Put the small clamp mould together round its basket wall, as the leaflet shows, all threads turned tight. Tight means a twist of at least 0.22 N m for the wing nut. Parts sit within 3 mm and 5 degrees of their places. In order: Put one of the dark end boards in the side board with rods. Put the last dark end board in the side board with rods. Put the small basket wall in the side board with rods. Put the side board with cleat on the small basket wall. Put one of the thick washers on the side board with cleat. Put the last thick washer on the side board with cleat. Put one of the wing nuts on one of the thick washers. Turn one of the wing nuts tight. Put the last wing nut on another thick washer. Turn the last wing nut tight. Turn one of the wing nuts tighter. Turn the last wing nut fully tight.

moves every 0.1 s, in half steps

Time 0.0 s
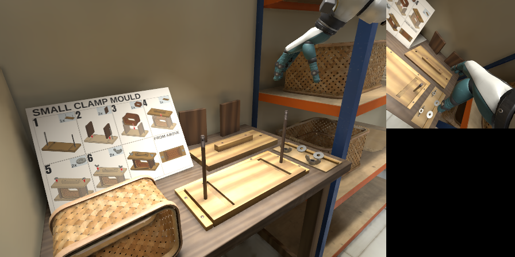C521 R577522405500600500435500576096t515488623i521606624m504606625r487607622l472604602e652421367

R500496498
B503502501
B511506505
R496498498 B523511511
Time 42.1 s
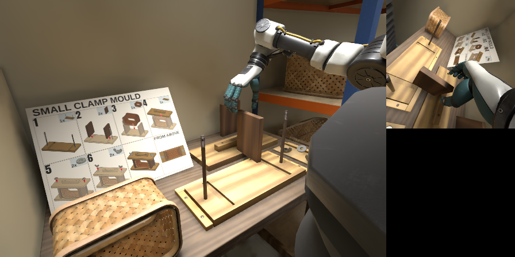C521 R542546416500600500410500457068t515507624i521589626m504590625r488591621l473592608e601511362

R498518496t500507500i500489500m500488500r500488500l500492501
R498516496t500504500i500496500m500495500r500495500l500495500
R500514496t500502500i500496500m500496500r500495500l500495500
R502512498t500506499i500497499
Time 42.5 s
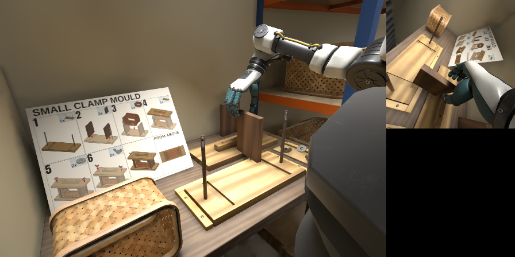C521 R541550416500600500410500457049t515515625i521579626m504579625r488580622l473581609e601513361

R500514498t500499500i500498500r500499500l500498500
R500514498t501500500r500499500
R500512496t500499500
R500512496
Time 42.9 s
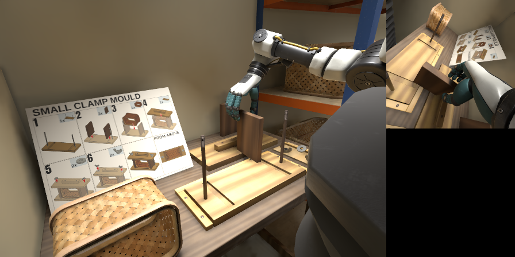C521 R542553416500600500410500457047t515516624i521578626m504578625r488578622l472580609e600513361

R500512496
R500508498
R500502498
hold
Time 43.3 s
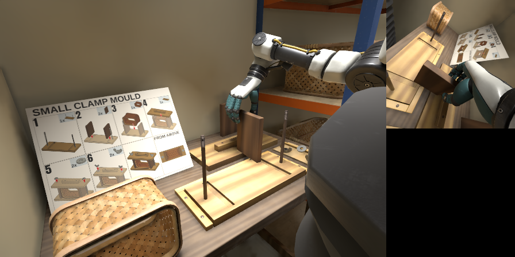C521 R542555416500600500410500457047t515516624i521578626m504578625r488578622l472580609e599514360

hold
Rt501510501i500491500m500490500r500490500
Rt502519500i501493501m499492502r500489500
Rt503525497i501484497m500485495r500489500
Rt504527494i501484496m500485494
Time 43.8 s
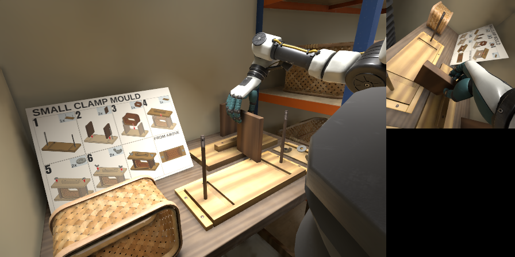C521 R542555416500600500410500457021t517533624i522569626m504568626r488568622l472580609e599514360

Rt504525493i500484496m500485494
Rt503528490i499485495m500486493
Rt503531487m501486493
Rt502532486
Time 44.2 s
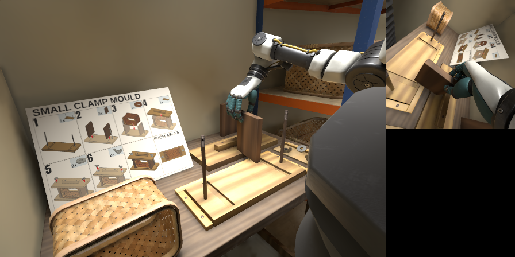C521 R542555416501600500410500457012t518537625i523565625m503563623r488565622l472580609e599514360

Rt501532485
Ri498484494
Rm500485493
hold
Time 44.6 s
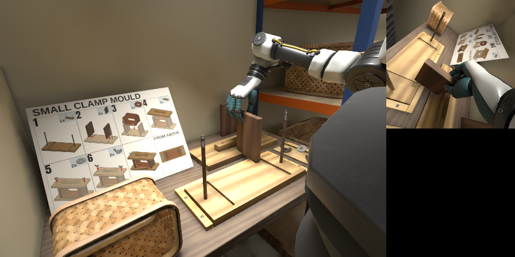C521 R542555416501600500410501457012t518538625i523565625m504564623r488565622l472580609e599514360

hold
R500478496
R502460494500498500500
R509446485500494500500
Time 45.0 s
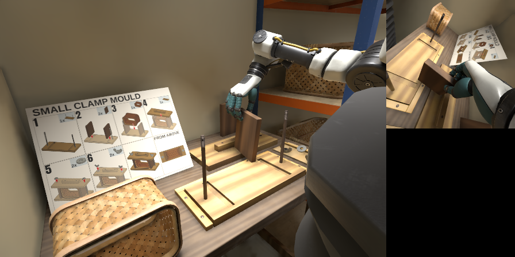C521 R542553416501600500410500456011t518538625i522566625m503563623r488565622l472580609e600513361

R520448470498490498500
R538458447496484496500
R549470428493480492500
R554484422493480492500
